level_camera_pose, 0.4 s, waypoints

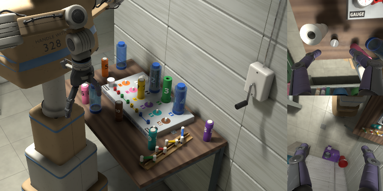R -164 864 1069, 0 100 0, 61 0 80, 126, tips 0 -74 146, 0 74 147. L -271 1276 1853, 1 100 0, 55 -1 -84, 69, tips 0 43 146, 0 -42 147. Base. Camera 1410, 2 61 79, 100 -4 0
R459716517500600500561500580126t500500500i500500500 L432819713501600500555499416069t500500500i500500500 B500500500

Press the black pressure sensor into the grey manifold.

L431834713500600500571500430069i500499500
